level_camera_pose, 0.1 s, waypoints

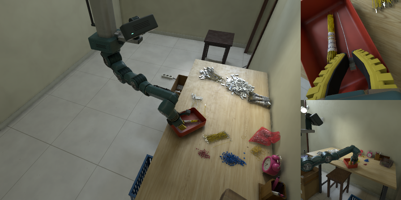R 177 890 647, 48 87 13, 26 0 -97, 9. Base. Camera 919, -2 71 70, 100 2 0
R544723412548587513526500403009 B500500500

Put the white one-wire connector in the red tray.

R544726412542590511525500403008 B500499500
